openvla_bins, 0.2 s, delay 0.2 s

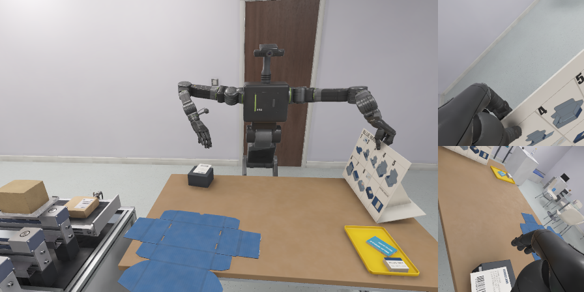R -85 -15 1406, 8 95 30, 57 21 -80, 96, tips 15 -12 123, 21 106 124, 4 106 125, -13 107 122, -28 104 102. L 763 7 1135, -2 92 39, -97 -11 20, 0, tips 16 -38 125, 22 -50 126, 5 -50 122, -12 -47 122, -27 -48 109. Base. Camera 727, -3 -93 -37

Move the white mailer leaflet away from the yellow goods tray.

128 128 129 128 128 128 255 128 128 128 128 128 128 128 128 128 128 128 128 128 128 128 145 135 130 129 126 132 0 128 128 128 128 128 128 128 128 128 128 128 128 128 128 128 128 128 128
